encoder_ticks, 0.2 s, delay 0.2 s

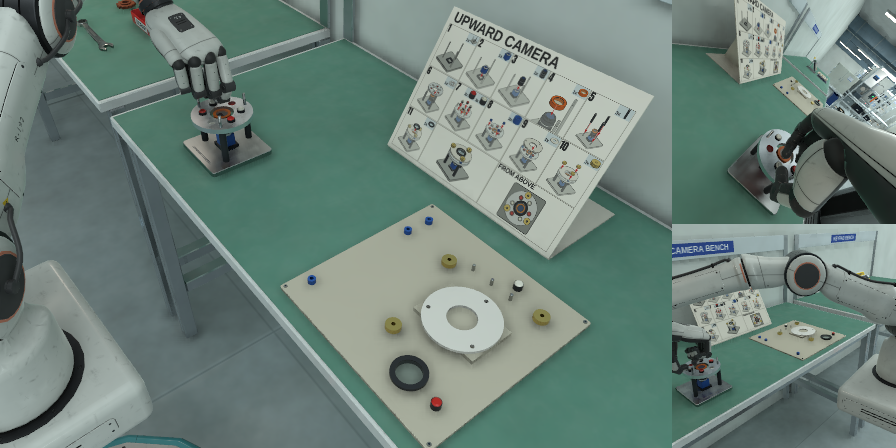R joints -48 59 46 -78 130 85, 593 388 96, 1 -9 -100, 11 -99 9, 6, tips 25 46 155, 26 84 157, 9 62 99, -14 57 88, -31 57 80. Torso joints 503. Camera 101 -565 720, 48 56 -68, 76 -65 0
1507,2721,2571,1156,3528,3012,6,25,46,155,26,84,157,9,62,99,-14,57,88,-31,57,80,503

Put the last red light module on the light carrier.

1536,2640,2640,1202,3494,2951,12,25,42,155,25,91,157,9,61,105,-14,57,92,-29,55,84,503
